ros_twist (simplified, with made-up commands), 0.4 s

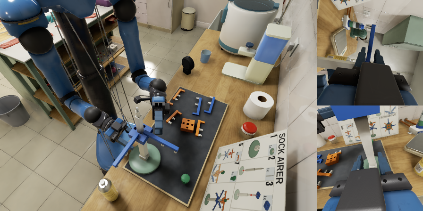R 554 -128 1153, 92 31 -26, 32 -95 0, 45. L 635 -61 1280, 75 -66 -1, 2 1 100, 28. Base. Camera 896 -298 1832, -48 43 -76, 68 74 0

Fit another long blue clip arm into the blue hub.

right_twist: {linear: {x: 0.000, y: -0.001, z: 0.000}, angular: {x: 0.00, y: 0.00, z: 0.00}}
right_gripper: {position: 0.045}
left_twist: {linear: {x: -0.058, y: 0.220, z: -0.064}, angular: {x: -0.26, y: 0.69, z: 0.11}}
left_gripper: {position: 0.028}
cmd_vel: {linear: {x: 0.000, y: 0.000}, angular: {z: 0.000}}
